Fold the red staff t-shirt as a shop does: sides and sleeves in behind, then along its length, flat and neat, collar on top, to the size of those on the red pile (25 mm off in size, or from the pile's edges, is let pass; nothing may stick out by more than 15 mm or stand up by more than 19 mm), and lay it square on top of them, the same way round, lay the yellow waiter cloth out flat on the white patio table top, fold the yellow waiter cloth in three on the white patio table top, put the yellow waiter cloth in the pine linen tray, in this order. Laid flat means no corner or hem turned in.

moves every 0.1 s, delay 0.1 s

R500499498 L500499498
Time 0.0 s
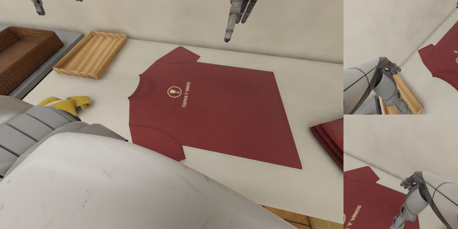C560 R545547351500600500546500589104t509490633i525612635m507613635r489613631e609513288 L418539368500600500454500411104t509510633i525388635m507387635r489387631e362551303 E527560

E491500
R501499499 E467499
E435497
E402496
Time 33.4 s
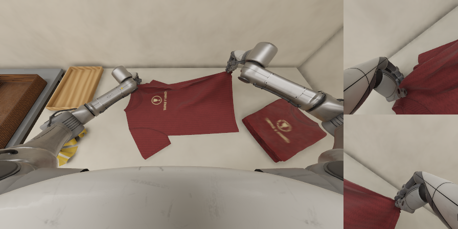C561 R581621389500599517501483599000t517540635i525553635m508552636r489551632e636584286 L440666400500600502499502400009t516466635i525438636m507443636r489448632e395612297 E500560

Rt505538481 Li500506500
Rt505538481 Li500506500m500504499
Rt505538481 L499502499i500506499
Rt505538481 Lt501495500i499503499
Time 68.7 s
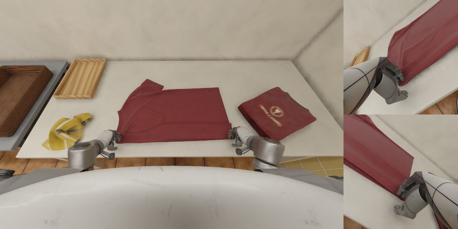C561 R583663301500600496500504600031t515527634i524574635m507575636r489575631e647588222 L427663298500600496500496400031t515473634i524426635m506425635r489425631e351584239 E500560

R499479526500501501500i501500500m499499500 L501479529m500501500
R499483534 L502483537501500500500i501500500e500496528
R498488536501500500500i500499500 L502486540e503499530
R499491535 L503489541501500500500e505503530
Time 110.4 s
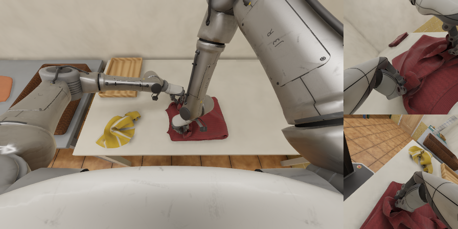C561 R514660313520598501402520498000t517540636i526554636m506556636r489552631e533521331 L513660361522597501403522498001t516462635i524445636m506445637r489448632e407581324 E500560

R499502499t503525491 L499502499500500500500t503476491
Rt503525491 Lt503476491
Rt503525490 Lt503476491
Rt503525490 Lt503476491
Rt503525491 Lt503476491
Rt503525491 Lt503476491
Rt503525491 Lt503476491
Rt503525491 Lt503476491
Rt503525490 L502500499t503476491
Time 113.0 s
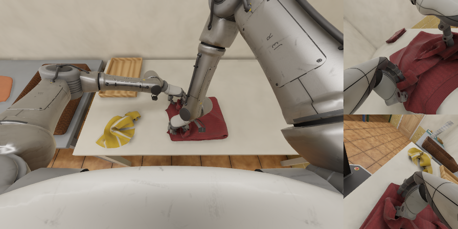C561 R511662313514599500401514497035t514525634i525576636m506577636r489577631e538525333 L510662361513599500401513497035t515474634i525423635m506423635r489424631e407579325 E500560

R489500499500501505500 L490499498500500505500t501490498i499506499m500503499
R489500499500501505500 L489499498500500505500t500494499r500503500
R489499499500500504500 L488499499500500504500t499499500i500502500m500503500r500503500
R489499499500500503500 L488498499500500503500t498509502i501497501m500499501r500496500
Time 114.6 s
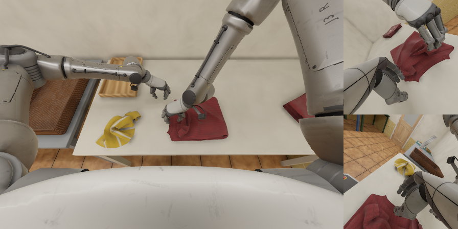C561 R506643322501600500400501497035t514525634i525576636m506577636r489577631e559509330 L481645361500600501400500497035t514475635i525424635m506424635r489423631e387559319 E500560

R521490504 L486489499
R516494502 L490493499
R510497500 L494496499
R505499499
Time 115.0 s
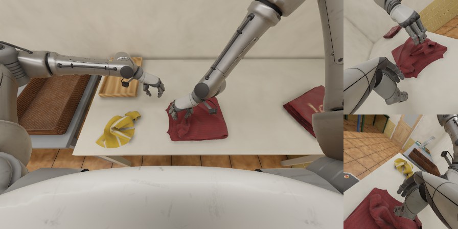C561 R514639324500600500400500497035t514525634i525576636m506577636r489577631e568506329 L475641361500600501400500497035t514475635i525424635m506424635r489423631e383556317 E500560

L500499499
hold
hold
hold
R498500496499499501500
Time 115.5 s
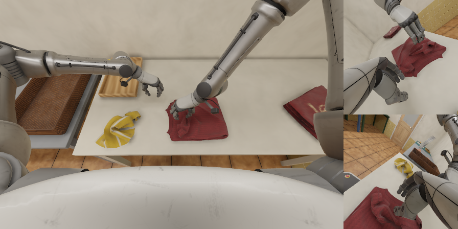C561 R515639324501600500400501497035t514525634i525576636m506577636r489577631e568506329 L475641361500600500400500497035t514475635i525424635m506424635r489423631e383556317 E500560

R495501492497499502500
R491501487494499504500
R487501482492499505500
R484501477490499507500
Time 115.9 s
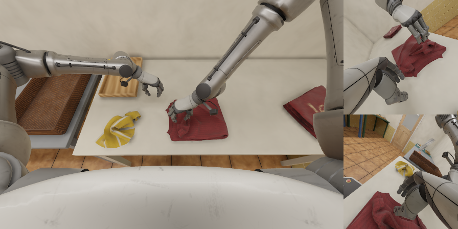C561 R510640319496600492400496496035t514525634i525576636m506577636r489577631e573511330 L475641361500600500400500497035t514475635i525424635m506424635r489423631e383556317 E500560

R481499474488499508500
R480497473487499509500e532537503
R480494473487498509500e535541501
R481491475487499510500e542547497
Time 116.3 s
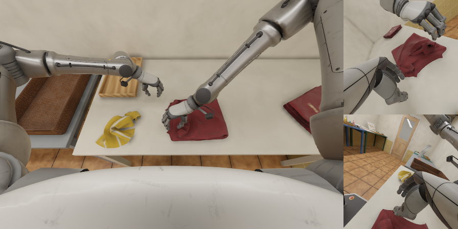C561 R501639307485595474402483495035t514525634i525576636m506577636r489577631e583525332 L475641361500600500400500497035t514475635i525424635m506424635r489423631e383556317 E500560

R485490480488500510500
R489489485489502509500
R494489492491504507500e551556480 Le502503501
R499490498493505505500e551557474
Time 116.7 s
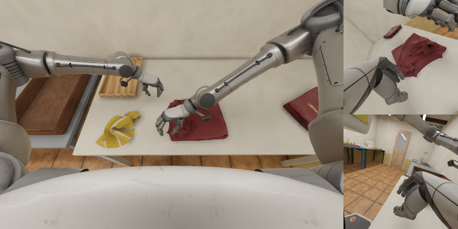C561 R495634300474587459404471501035t514525634i525576636m506577636r489577631e601544327 L475641361500600500400500497035t514475635i525424635m506424635r489423631e383557317 E500560

R506492505495508503500e552558466
R514496511497511501500e550554460
R522500517499514498500e546546456
R529503522500517496500e542538453
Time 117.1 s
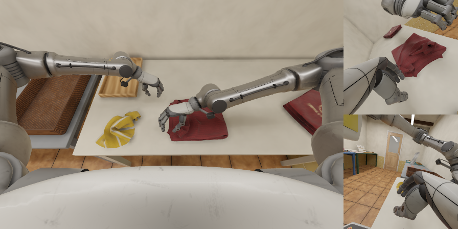C561 R501632306467586460405472516035t514525634i525576636m506577636r489577631e622565311 L475641361500600500400500497035t514475635i525424635m506424635r489423631e383557317 E500560

R537506525501519493500e538531451
R544508527501521491500e535524450
R551509527502523489500e532517449
R557509526503524487500e528511450
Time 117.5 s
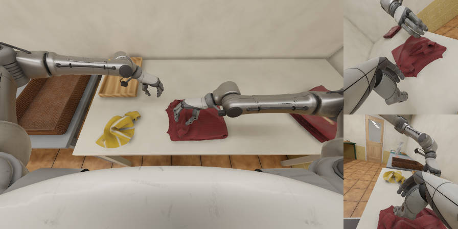C561 R520635319468590471412484545035t514525634i525576636m506577636r489577631e637575289 L475641361500600500400500497035t514475635i525424635m506424635r489423631e383557317 E500560

R560508523503525486500e524506452
R562506520503525486500e520502455
R561503517504524486500e518498458
R559500514505522487500e514496463
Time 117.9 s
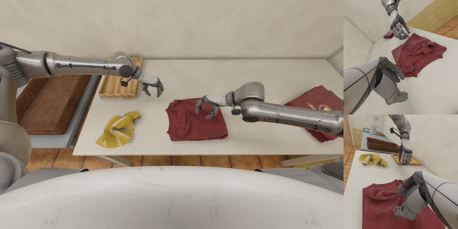C561 R547639329480597485433497574035t514525634i525576636m506577636r489577631e647576269 L475641361500600500400500497035t514475635i525424635m506424635r489423631e383557317 E500560

R554497510505520488500e512493468
R548495507505518489500e509493473
R542494505505516490500e507493478
R535493503504513491500e505494483
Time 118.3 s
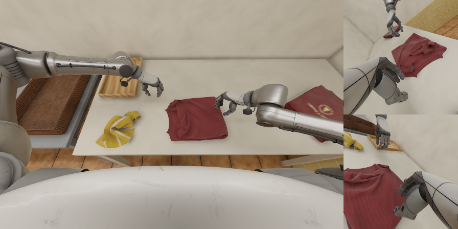C561 R570637333492600495456501590035t514525634i525576636m506577636r489577631e652572255 L475641362500600500400500497035t514475635i525424635m506424635r489423631e383557317 E500560

R526493502504510493500
R518495501503507495500
R510497500502504497500
hold
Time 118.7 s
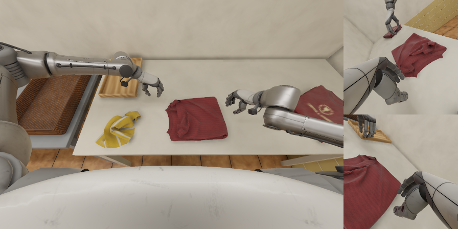C561 R579635334499600500467500594035t514525634i525576636m506577636r489577631e653570251 L475641362500600500400500497035t514475635i525424635m506424635r489423631e383557317 E500560

hold
R499499499
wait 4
R498499499
hold
hold
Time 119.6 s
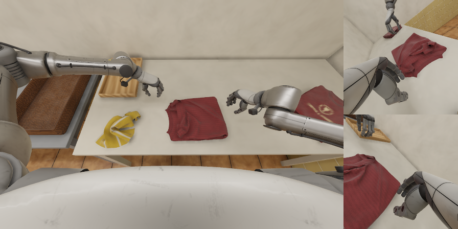C561 R579635334500600500467500594035t514525634i525576636m506577636r489577631e653570251 L475641362500600500400500497035t514475635i525424635m506424635r489423631e383557317 E500560

hold
R498499499t500498500i500502500m500502500r500502500 L501499498500498500500t500502500i500498500m500498500r500498500
R497500499500499500500t499495500i500505500m500505500r500505500 L504499498500497500500t499505499i500494500m500495500r500494500
R494502500500498500500t499491500i500509500m500508500r500508500 L508500498500494500500t499508499i500491500m500492500r500491500
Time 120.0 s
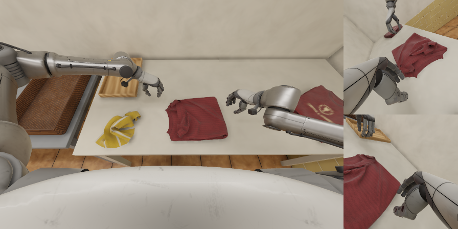C561 R579635334500600500466500594039t514523634i525578636m506579636r489579631e653570251 L476641361500600500400500495039t514477634i525422635m506422635r489421631e383557317 E500560

R492504501500497500500t498490500i500510500m500510500r500510500 L512501497500491500500t498510500i500490500m500490500r500490500e504501503
R490505501500497500500t498489500i500511500m500511500r500511500 L515501496500489500500i500493500r500493500e506504504
R488506501500497500500t498489500i500511500m500511500r500511500 L519500496500488500500
R488506501500497499500t498489500i500511500m500511500r500511500 L521502495500487500500
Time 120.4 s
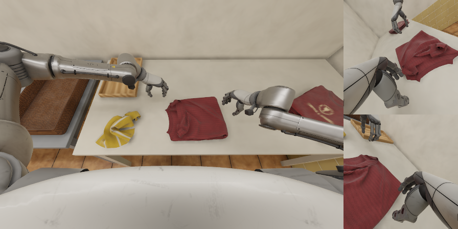C561 R575638335500600500462500592065t512511634i525592636m507592636r489592631e651575254 L482642360499600499402499479058t512486634i525412635m507412635r489411631e385559319 E500560

R489507500500497500500t498489500i500511500m500511500r500511500 L521502495501487499500
R490507500500497500500t498489500i500511500m500511500r500511500 L521503495501487499500
R489507501500497500500t498489499i500511499m500511499r500510500 L522504495500486500500
R490508501500498500500t499491499i500506500m500509500r500509500 L523504495500486500500
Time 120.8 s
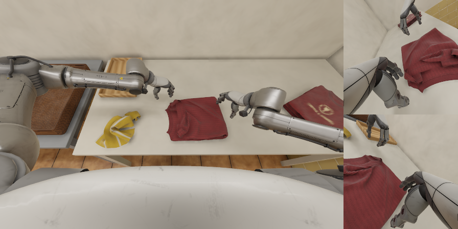C561 R570641336500600500458500591094t510496634i525606636m507606636r488606632e649580257 L492643359500600499409499459059t512487634i525412635m507412635r489411631e389571319 E500560

R490508501500498500500i500505500m500505500 L524504495501487500500
R491507501500498500500 L524504495501487500500
R491508500500498500500 L524504495501487500500
R491509500501498500500 L525505494501487499500
